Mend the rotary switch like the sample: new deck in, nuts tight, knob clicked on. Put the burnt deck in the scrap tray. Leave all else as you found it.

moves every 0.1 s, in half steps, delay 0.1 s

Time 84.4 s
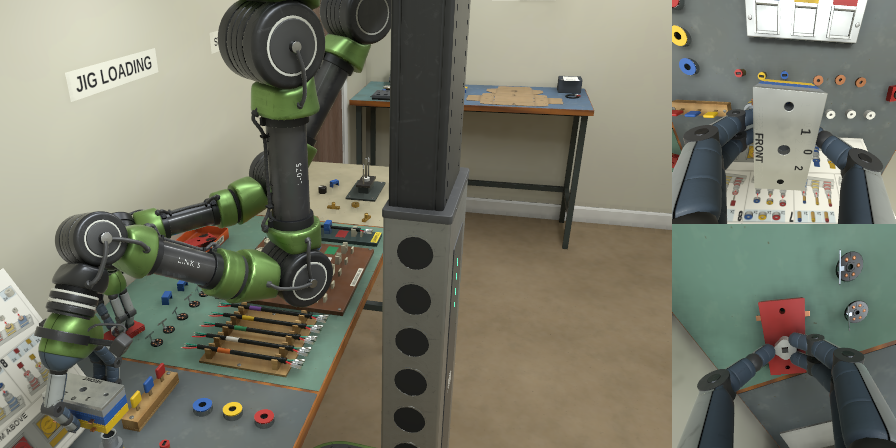C525 R380683515500600500584500446015t500482645i512514646m488514646e468615550 L412647410500600499469499405042t500530645i512470646m488470646e481629473

R506500506
hold
hold
R504498504
hold
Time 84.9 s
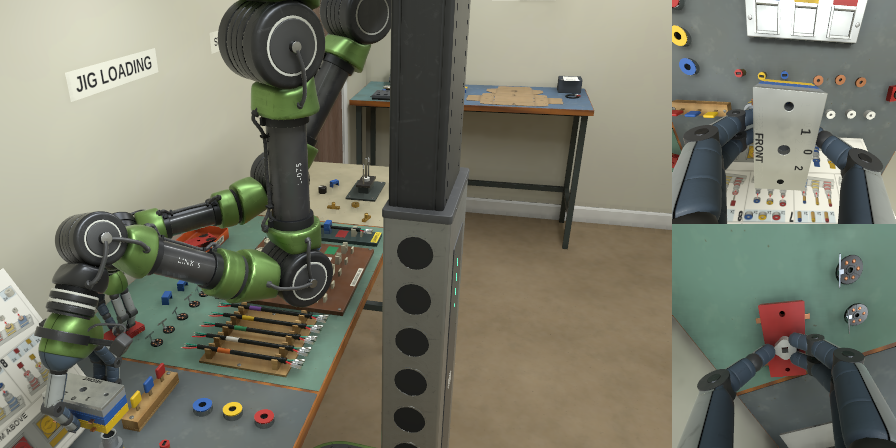C525 R381684515500600500584500446015t500482645i512514646m488514646e469615550 L412647410500600499469499405042t500530645i512470646m488470646e481629473

hold
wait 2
Rt500503499i500498500m500498500
Rt500501500i500499500m500499500
Rt500498500i500502500m500502500
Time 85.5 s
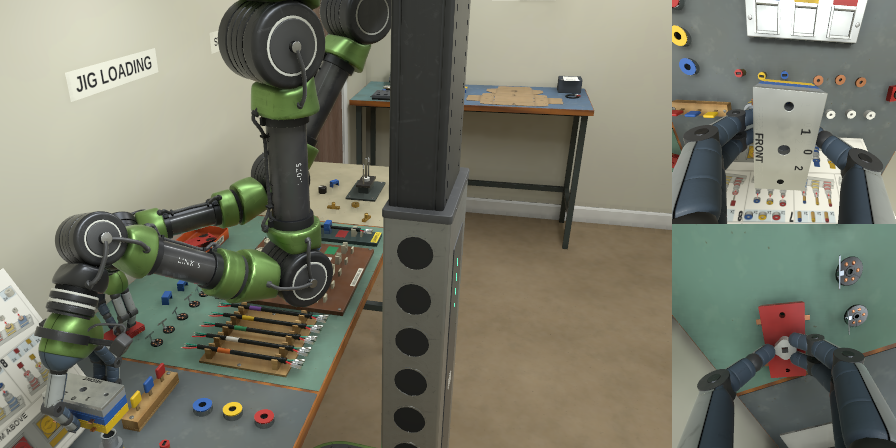C525 R381684515500600500584500446015t500482645i512514646m488514646e469615550 L412647410500600499469499405042t500530645i512470646m488470646e481629473

Rt500497500i500503500m500503500
Rt500496500i500504500m500504500
Rt500492500i500510500m500510500
Rt500484500i500518500m500518500
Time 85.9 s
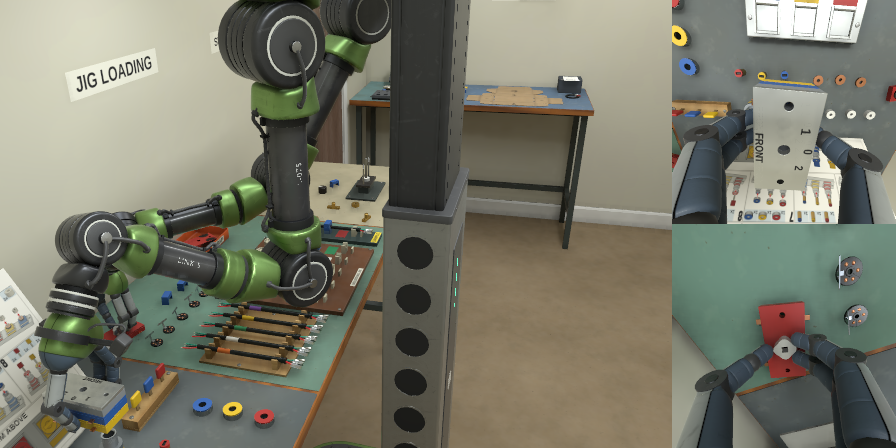C525 R381684515500600500584500446021t500479645i512517647m488517647e469615550 L412647410500600499469499405042t500530645i512470646m488470646e481629473

Rt500478500i500524500m500524500
Rt500484500
hold
Rt500497500
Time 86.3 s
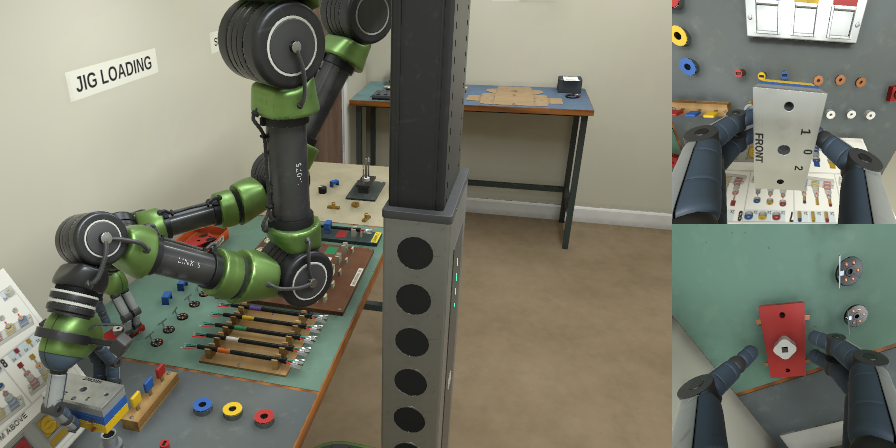C525 R381684515500600500584500446061t500459645i512538647m488538647e469615550 L412647410500600499469499405042t500530645i512470646m488470646e481629473

hold
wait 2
R502508500500500502500t500505500i500495500m500495500
R504516500
R504520500t500505500i500495500m500495500
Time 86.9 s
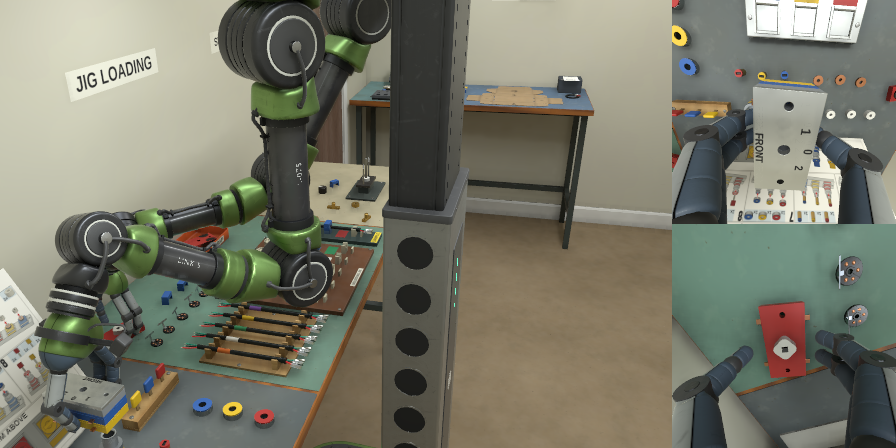C525 R381684515500600500584500446067t500457645i512542647m488542647e469615550 L412647410500600499469499405042t500530645i512470646m488470646e481629473

R504516500t500505500i500495500m500495500
R502510502t500505500i500495500m500495500
R502504502t500505500i500495500m500495500
Rt500505500i500495500m500495500
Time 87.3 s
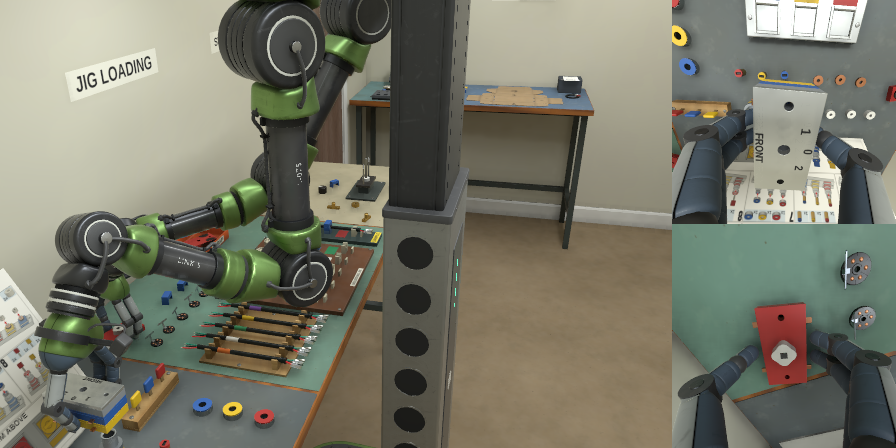C525 R381687515500600500584500446055t500464646i512535647m488536647e469615550 L412647410500600499469499405042t500530645i512470646m488470646e481629473

Rt500505500i500495500m500495500
Rt500505500i500495500m500495500
Rt500502500i500495500m500495500
Rt500504499i500497499m500497499
Rt500510497i500493498m500493498
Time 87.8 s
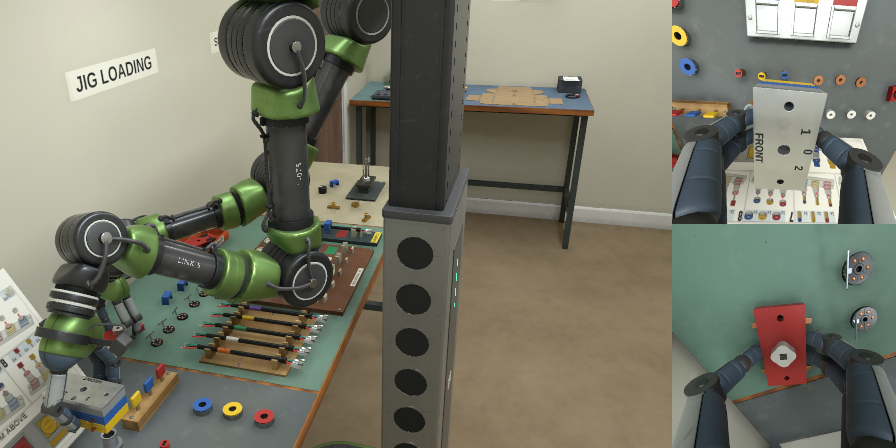C525 R381687515500600500584500446045t500468646i512530647m488530647e469615550 L412647410500600499469499405042t500530645i512470646m488470646e481629473

Rt500517495i500489497m500489497
Rt500517495i500488497m500488497
Ri500487497m500487497
hold
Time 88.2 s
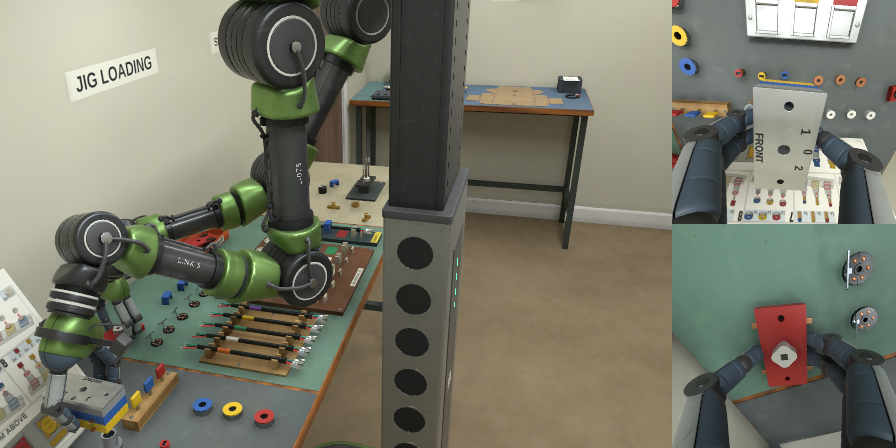C525 R381687515500600500584500446043t500470645i512530646m488530646e469615550 L412647410500600499469499405042t500530645i512470646m488470646e481629473

R502492500
R502480500
R504460502
R506438506
R514420516500498500500
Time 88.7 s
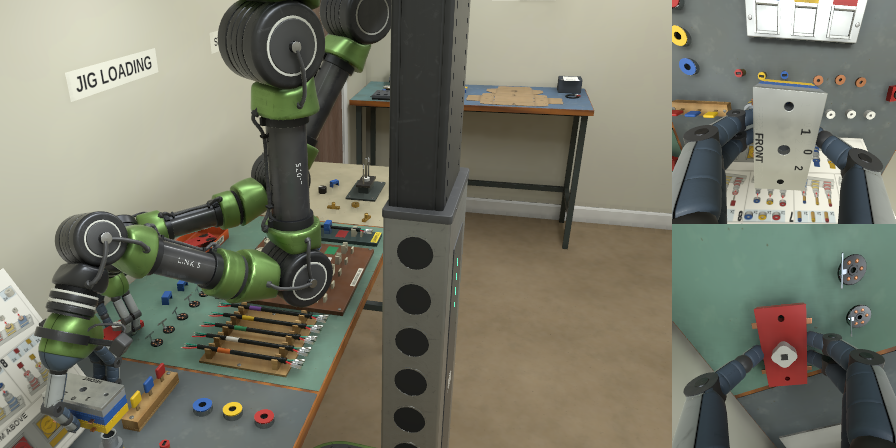C525 R381684515500600500584500446043t500470645i512530646m488530646e469615550 L412647410500600499469499405042t500530645i512470646m488470646e481629473

R529410531500496500500
R545412551500494500500
R564422568500490500500
R578436586500488500500
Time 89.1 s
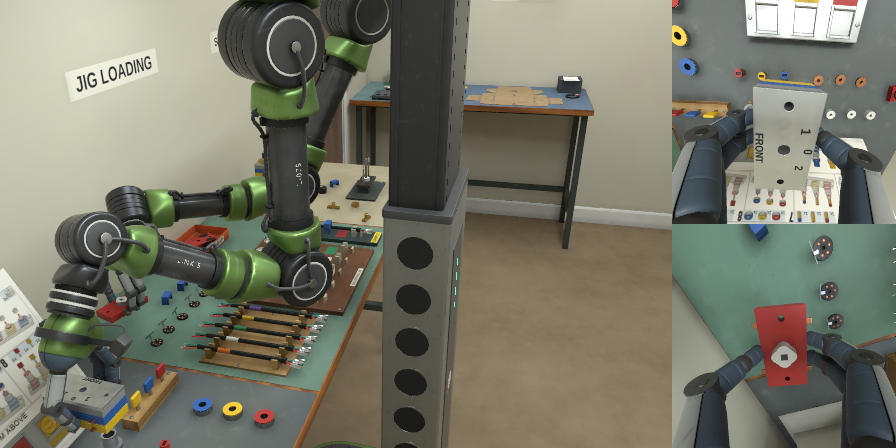C525 R385670520499600500585500448043t500470645i512530646m488530646e474619554 L412647410500600499469499405042t500530645i512470646m488470646e481629473

R589446598500486498500
R595452606500484498500
R597456607502484500500
R599458607502484500500
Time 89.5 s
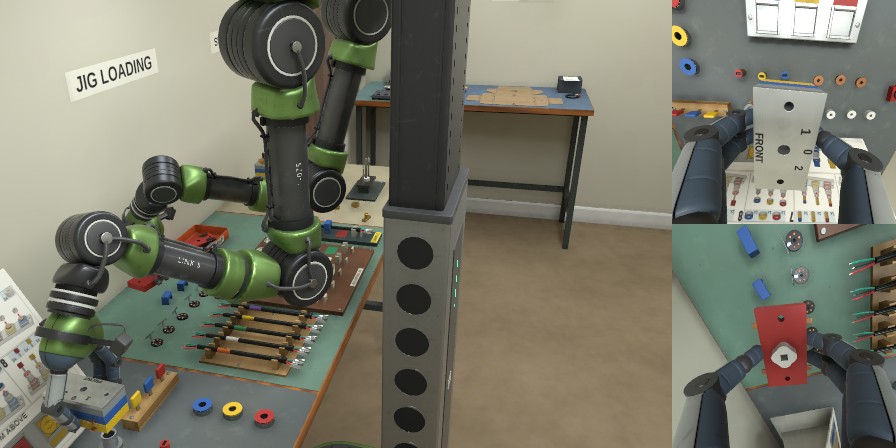C525 R399662535500600499589500455043t500470645i512530646m488530646e488626564 L412647411500600499469499405042t500530645i512470646m488470646e481629473

R599458607502484500500
R597456607500484500500
R597456607500484500500
R597458605500484498500
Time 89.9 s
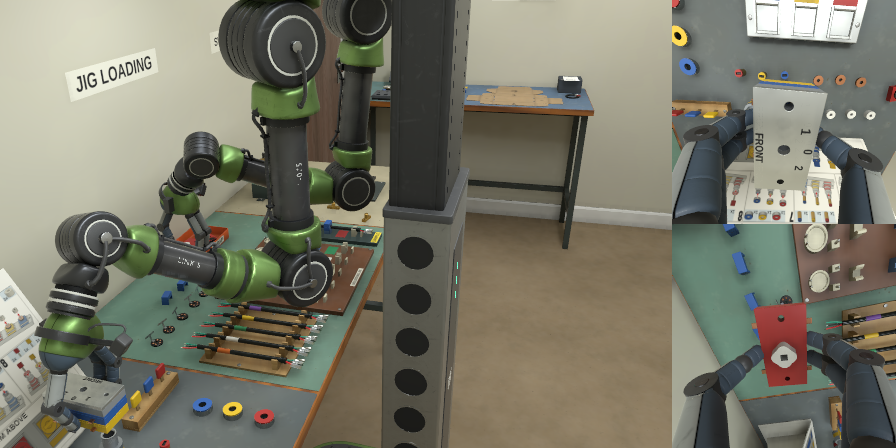C525 R414655553499600500593501463043t500470645i512530646m488530646e505629574 L412647410500600499469499405042t500530645i512470646m488470646e481629473

R597458603502484498500
R584464592502486498500
R566470572502490500500
R543480549500492500500
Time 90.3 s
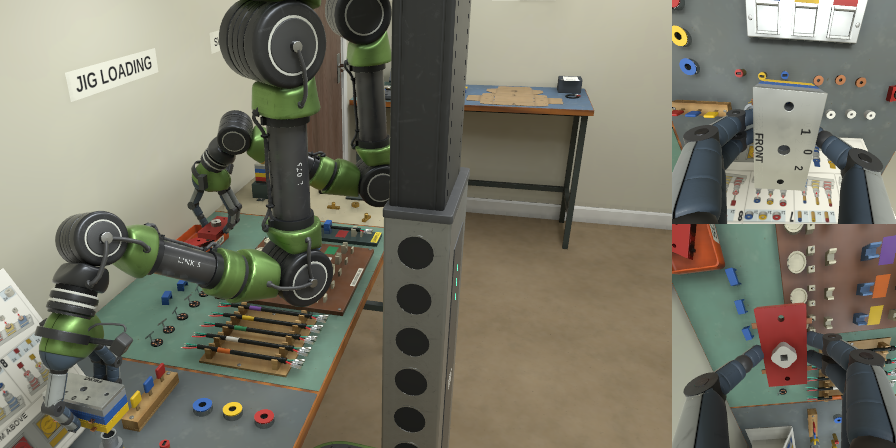C525 R429649569500600500596500471043t500470645i512530646m488530646e522629578 L412647411500600499469499405042t500530645i512470646m488470646e481629473

R525490525500496500500
hold
R504498502
hold
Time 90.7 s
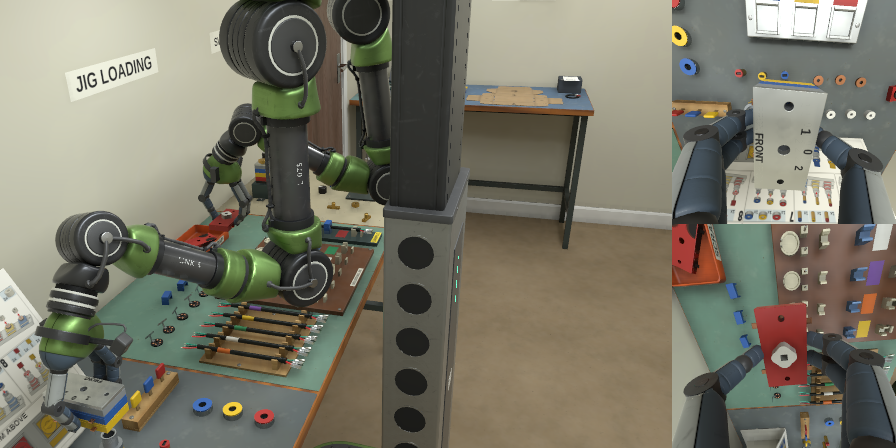C525 R433647573500600500596500474043t500470645i512530646m488530646e528628578 L412647411500600499469499405042t500530645i512470646m488470646e481629473

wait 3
R502500500
hold
hold
B500499500
B499494500
B497487500
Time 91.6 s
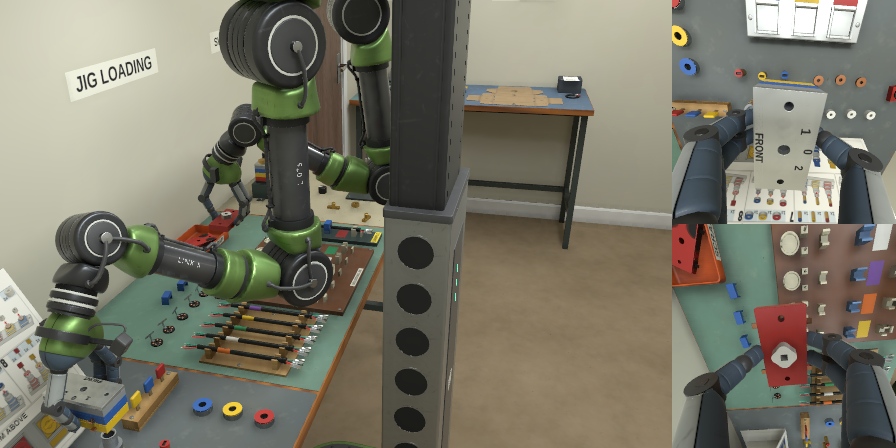C525 R433647573500600500596500474043t500470645i512530646m488530646e528628578 L412647411500600499469499405042t500530645i512470646m488470646e481629473

B495480500
B494474500
B493467499
B492460499
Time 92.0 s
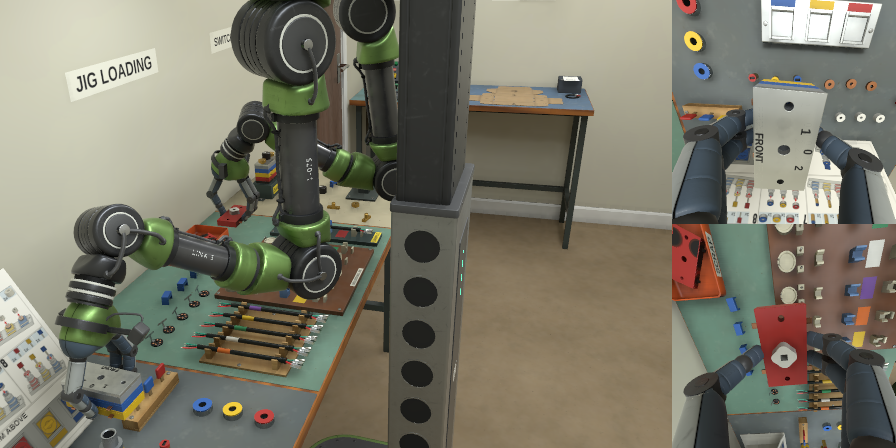C525 R437647581500600500596500474043t500470645i512530646m488530646e532628584 L417647418500600499469499405042t500530645i512470646m488470646e485629480

B490455499
B489450500
B488445500
B487440499
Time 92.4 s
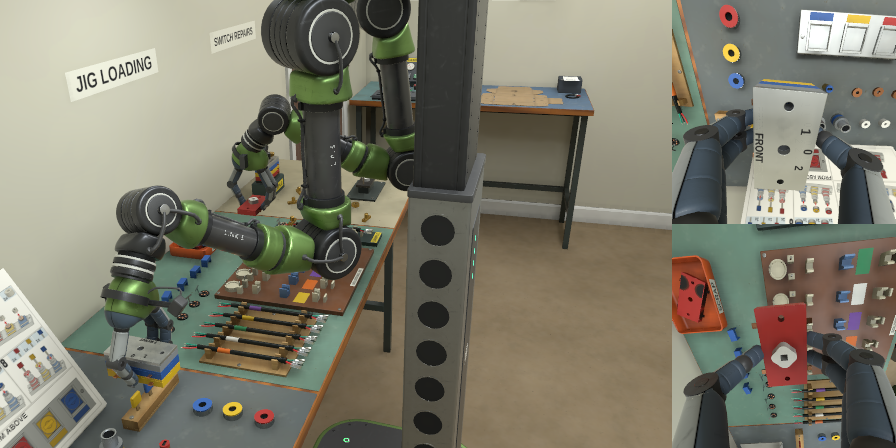C525 R447647598500600500596500473043t500470645i512530646m488530646e541628600 L426647436500600499469499405042t500530645i512470646m488470646e494629496

B486437499
B485434499
B485430499
B484428499
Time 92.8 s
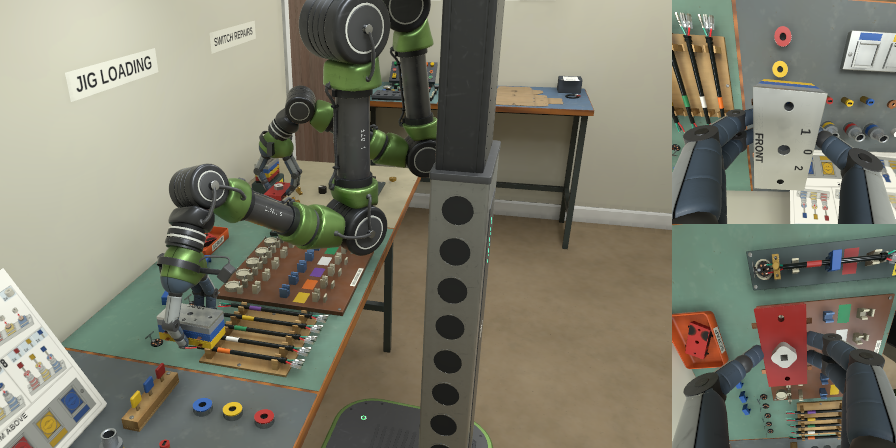C525 R461647622500600500596500473043t500470645i512530646m488530646e554628623 L440647460500600499469499405042t500530645i512470646m488470646e507629519

B484426499
B484426499
Lm500517496 B484425499
B484426499
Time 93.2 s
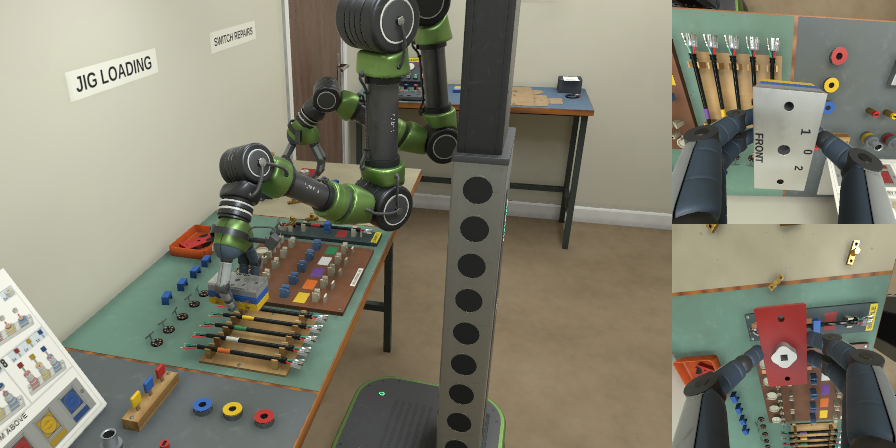C525 R477647649500600500596500473043t500470645i512530646m488530646e570628650 L455647487500600499468499405042t500530645i512470646m488470646e523629546

B484427499
B484428499
B484430499
B485433499
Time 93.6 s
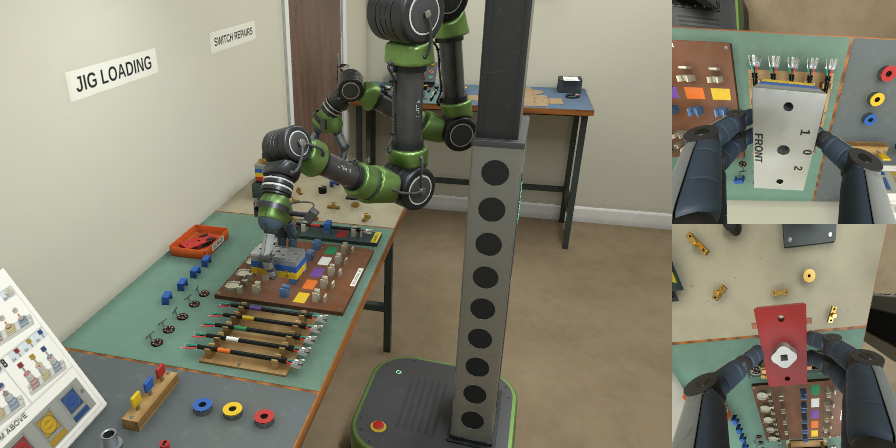C525 R493647676500600500596500473043t500470645i512530646m488530646e586628677 L471647514500600499468499405042t500529645i512470646m488470646e538629573

B487437500
B488441500
B488446499
B489451499
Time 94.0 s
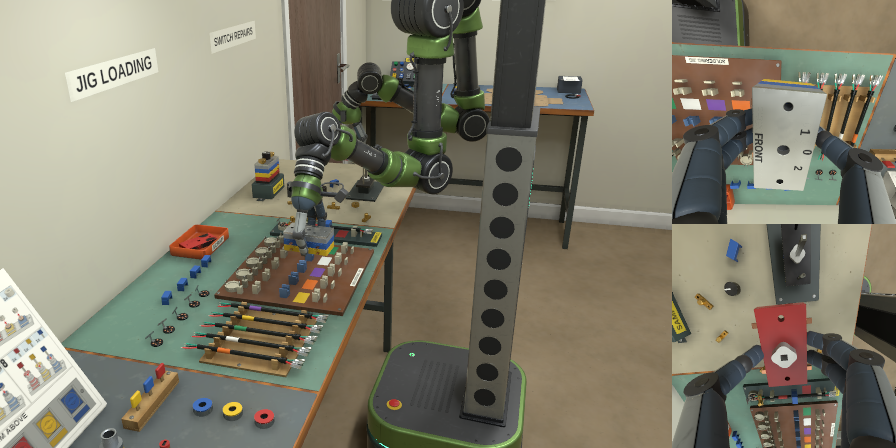C525 R507647700500600500596500472043t500470645i512530646m488530646e600628701 L484647537499600499468499405042t500529645i512470646m488470646e552629596

B490456499
B492462500
B493468500
B494474500
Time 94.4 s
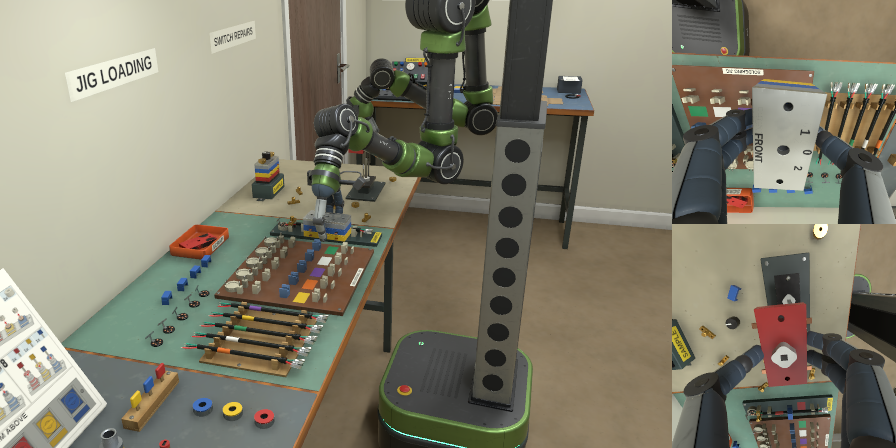C525 R517647715500600500596500472043t500470645i512530646m488530646e610628717 L494647553499600499468499405042t500529645i512470646m488470646e562629613

L500500496500500500500 B495481499
B497488500
hold
L500500496
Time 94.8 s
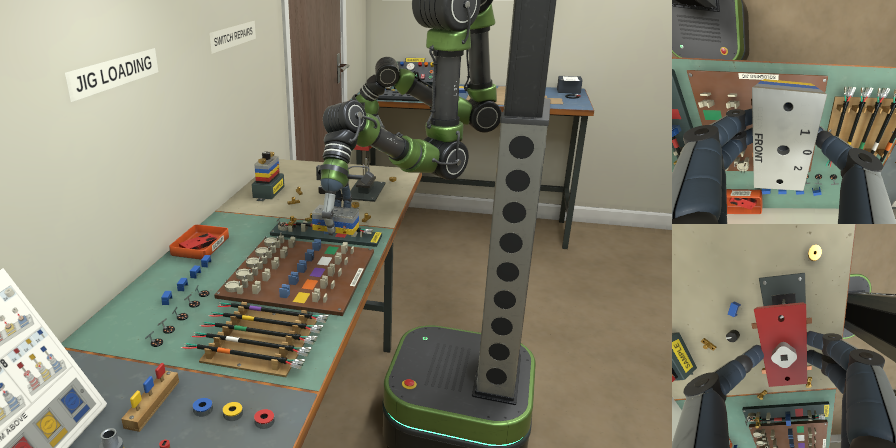C525 R520647722500600500596500472043t500470645i512530646m488530646e615628725 L498647560499600498468498405042t500529645i512470646m488470646e567629620

hold
hold
Rt500515497i500486497m500486497
hold
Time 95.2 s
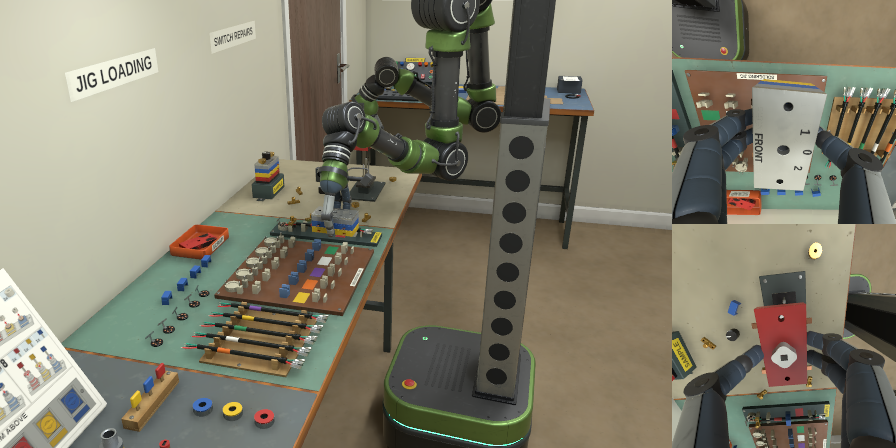C525 R520647721500600500596500472043t500470645i512530646m488530646e615628725 L497647558500600499468499405042t500529645i512470646m488470646e567629621

hold
hold
hold
hold
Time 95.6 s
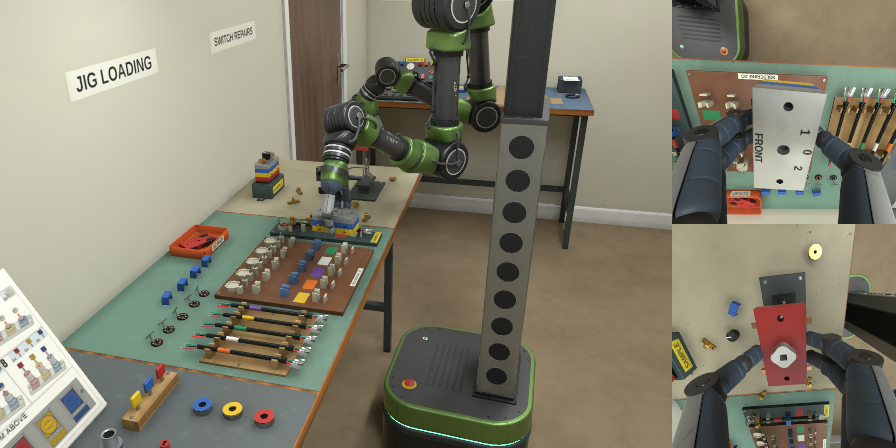C525 R520647721500600500596500472043t500470645i512530646m488530646e615628725 L497647559500600499468499405042t500529645i512470646m488470646e567629621

hold
hold
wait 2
R506514504 L502496500502500500500
R510530508
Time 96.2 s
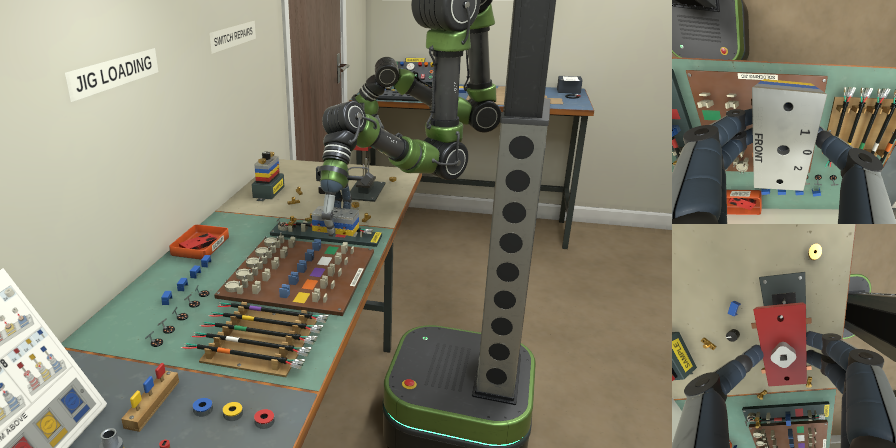C525 R520647721500600500596500472043t500470645i512530646m488530646e615628725 L497647559500600499468499405042t500529645i512470646m488470646e567629621

R512544508
R510548506 L502496500502500500500
R506536504
hold
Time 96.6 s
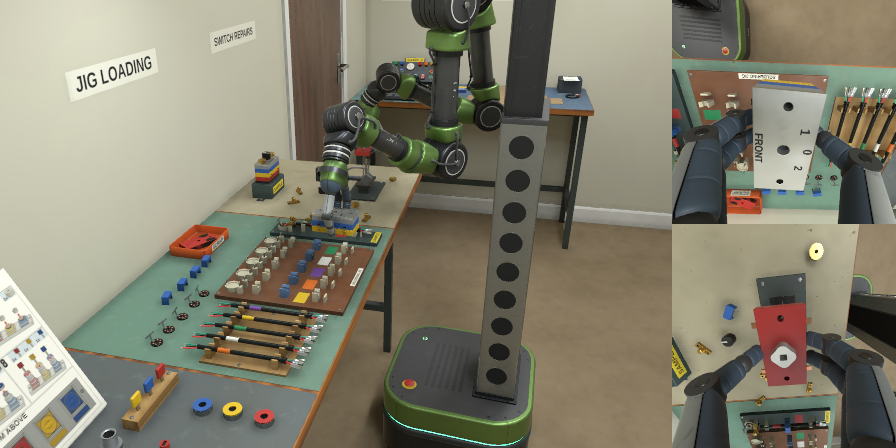C525 R521653722500600500596500472043t500470645i512530646m488530646e619627725 L497647559500600500468500405042t500529645i512470646m488470646e566629620

hold
hold
hold
L504498502
hold
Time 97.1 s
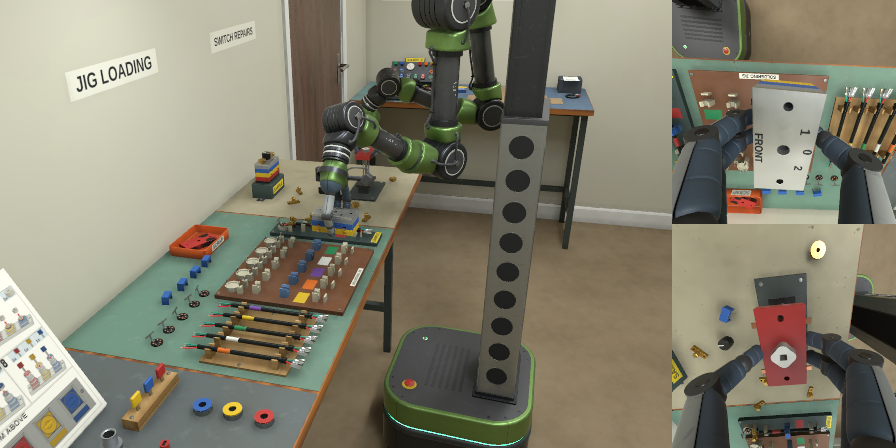C525 R521656722500600500596500472043t500470645i512530646m488530646e620627725 L497647559500600500468500405042t500529645i512470646m488470646e566629620

hold
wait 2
R502504500500498500500
R502508500
R504512500
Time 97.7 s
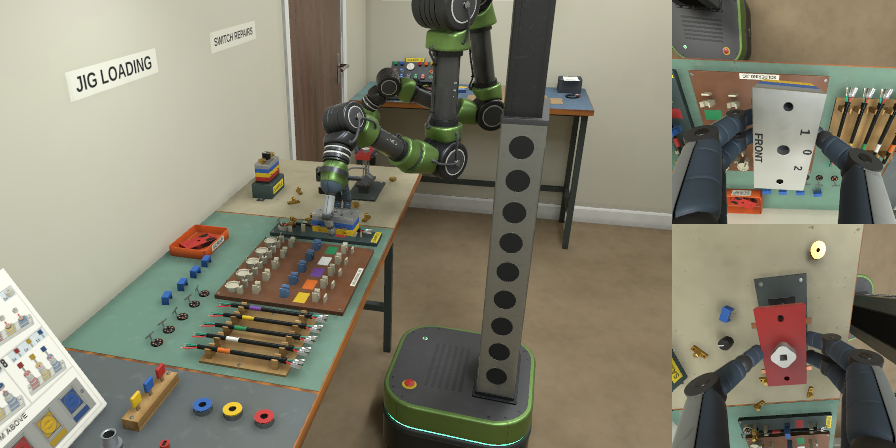C525 R521656722500600500596500472043t500470645i512530646m488530646e620627725 L497647559500600500468500405042t500529645i512470646m488470646e566629620

R504512502
R504514502 L502496500
R502514502
R502514500
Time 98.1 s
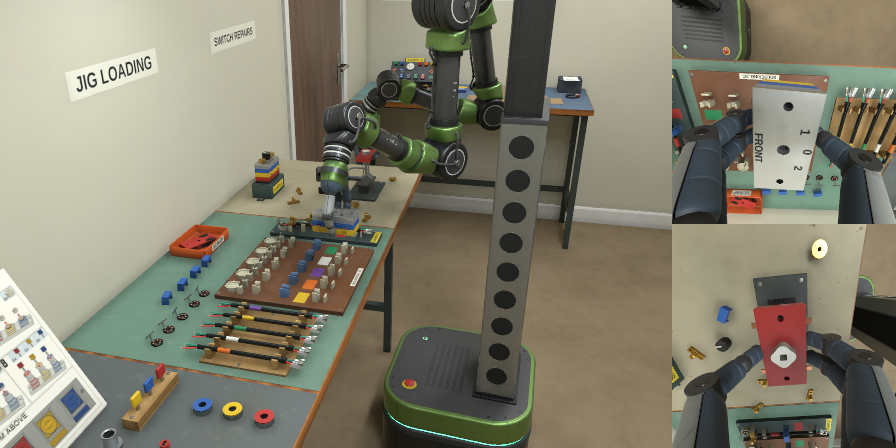C525 R521658722500600500596500473043t500470645i512530646m488530646e621627725 L497647559500600500468500405042t500529645i512470646m488470646e566629620

R502514500
R502514500
R502514500
R502514500
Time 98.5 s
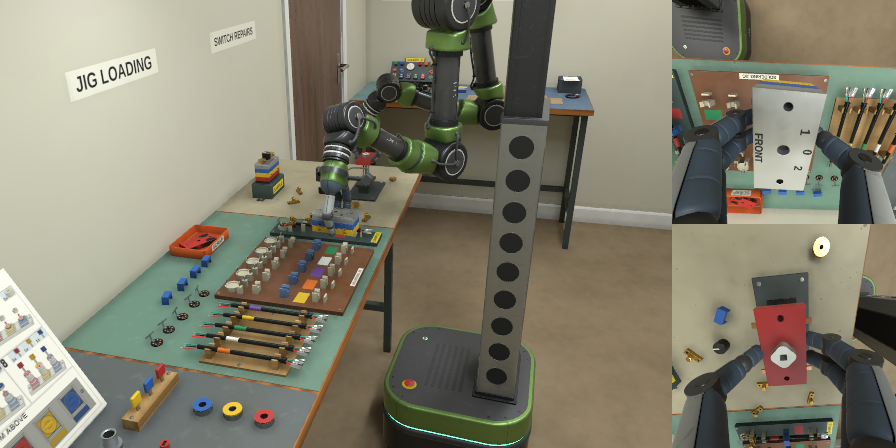C525 R521660722500600500596500473043t500470645i512530646m488530646e622627725 L497647559500600500468500405042t500529645i512470646m488470646e566629620

R504514500
R502514500
R502512502
R502512502
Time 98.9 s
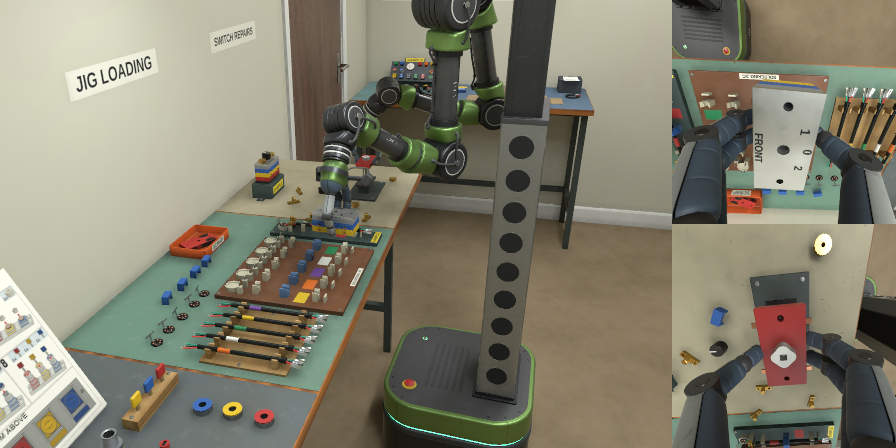C525 R522663722500600500596500473043t500470645i512530646m488530646e622626725 L497647559500600500468500405042t500529645i512470646m488470646e566629620

R502514502
R502514500
R502514500
R502512500
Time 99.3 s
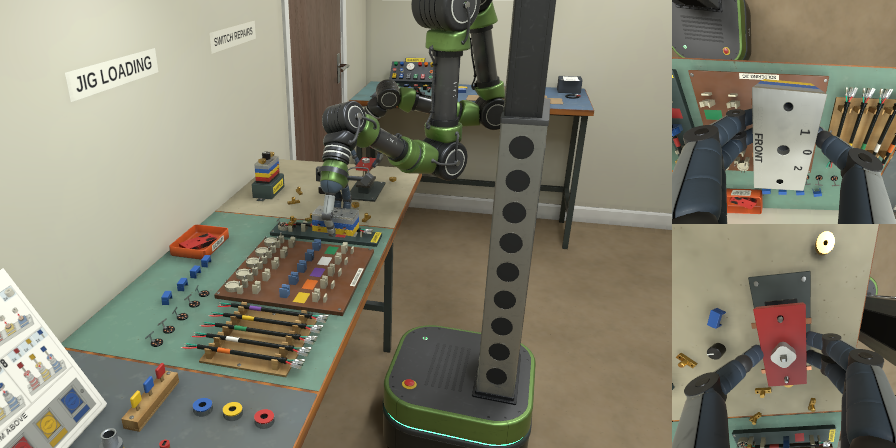C525 R521665722500600500596500473043t500470645i512530646m488530646e623626725 L497647559500600500468500405042t500529645i512470646m488470646e566629620

R502514500
R502514500
R502514500
R502514502
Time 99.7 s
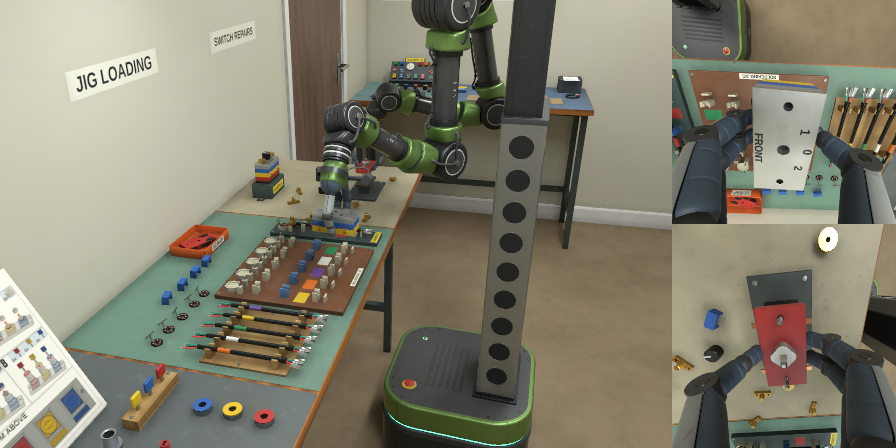C525 R521668722500600500596500473043t500470645i512530646m488530646e623626725 L497647559500600500468500405042t500529645i512470646m488470646e566629620

R502514502
R502514502
R502512500
R502512500
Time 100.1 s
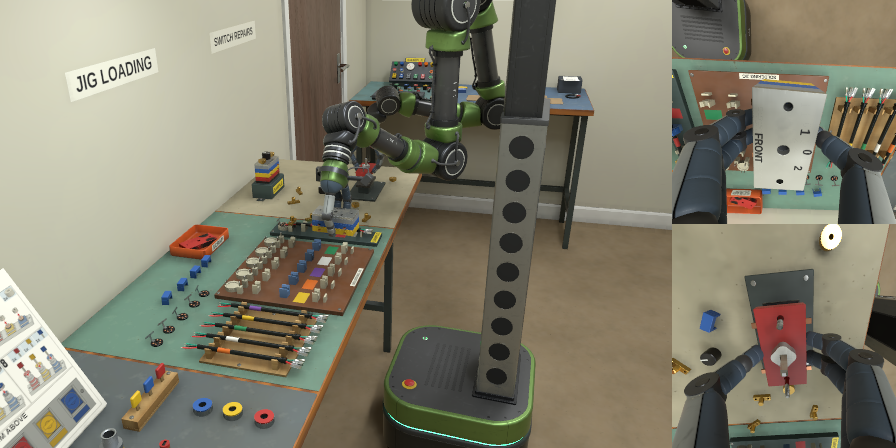C525 R521670722500600500596500473043t500470645i512530646m488530646e624626725 L497647559500600500468500405042t500529645i512470646m488470646e566629620

R504514500
R504514500
R502514500
R502514500
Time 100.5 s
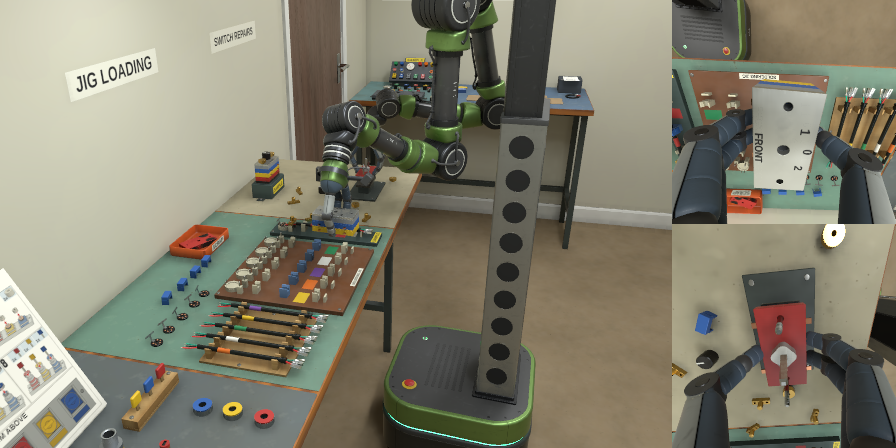C525 R522672722500600500596500473043t500470645i512530646m488530646e624626725 L497647559500600500468500405042t500529645i512470646m488470646e566629620

R502514502
R502514502
R502512502
R502512500
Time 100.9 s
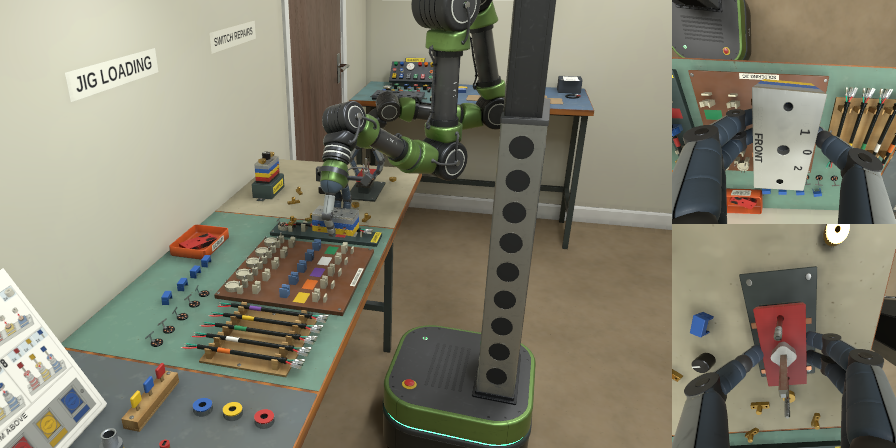C525 R522675722500600500596500473043t500470645i512530646m488530646e624626725 L497647559500600500468500405042t500529645i512470646m488470646e566629620

R502512500
R502510500
hold
hold
